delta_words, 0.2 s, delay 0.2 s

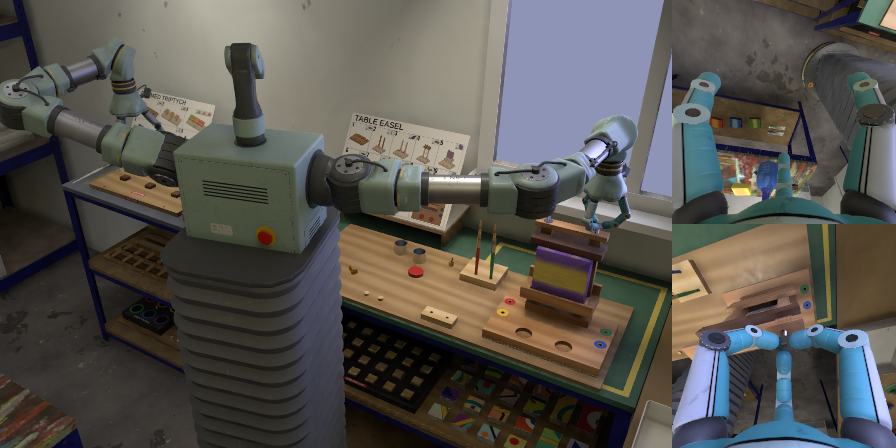R 594 805 1342, 2 100 2, 21 1 -98, 15, tips 0 -15 132, 14 8 132, -14 8 132. L -561 690 1646, 0 100 0, 99 0 17, 142, tips 0 82 147, 71 -41 147, -71 -41 147. Base. Camera 1131, -1 50 86, 100 3 0

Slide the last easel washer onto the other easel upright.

R right 1 down 3 tipaway 0 close 15t500502499i495497496m503500499 L right 0 tipaway 0 B500500500
